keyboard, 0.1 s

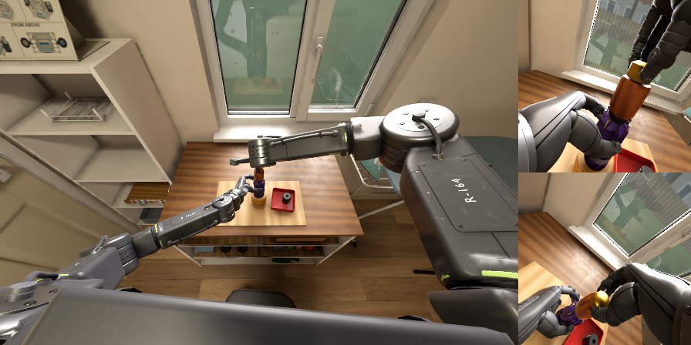R 0 495 409, 0 100 1, 5 -1 100, 22, tips 13 21 104, 20 55 105, 5 56 105, -9 36 47, -18 35 43. L -7 600 409, 80 50 34, 39 0 -92, 40, tips 13 -11 104, 20 -64 106, 6 -64 105, -9 -36 47, -18 -35 42. Base. Head 5 52. Camera 762, 0 79 61, 100 0 0

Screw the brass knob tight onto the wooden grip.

R> q11 thumb 0 -3 1 index 0 2 0 middle 0 2 1 L> x15
